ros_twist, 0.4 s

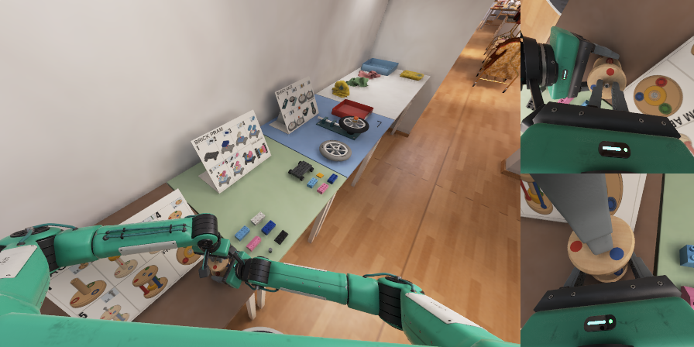R 397 174 818, 24 75 -62, 95 -30 0, 75. L 398 177 898, 1 0 -100, 9 100 0, 18. Base. Camera 136 6 1602, 70 4 -71, 6 -100 0

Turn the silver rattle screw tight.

right_twist: {linear: {x: 0.000, y: 0.000, z: 0.000}, angular: {x: 0.00, y: 0.00, z: 0.00}}
right_gripper: {position: 0.065}
left_twist: {linear: {x: 0.000, y: 0.001, z: -0.001}, angular: {x: -0.03, y: -0.01, z: 2.08}}
left_gripper: {position: 0.018}
cmd_vel: {linear: {x: 0.000, y: 0.000}, angular: {z: 0.000}}
